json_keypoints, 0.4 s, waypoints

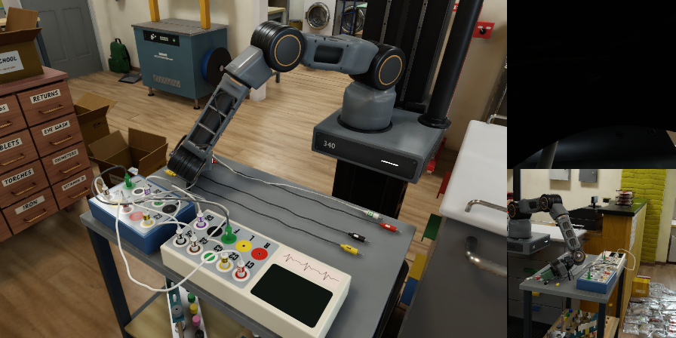R 402 -352 866, -71 -54 -46, 60 -80 0, 11. Base. Camera 1004 283 1372, -69 -50 -53, -59 81 1
{"arm": {"points": [487.2, -287.9, 921.2, 392.9, -339.8, 865.9, 411.6, -364.6, 866.0]}, "base": [0.0, 0.0, 0.000]}

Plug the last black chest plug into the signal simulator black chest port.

{"arm": {"points": [461.7, -299.0, 1027.4, 377.4, -342.1, 952.4, 393.9, -365.0, 952.3]}}
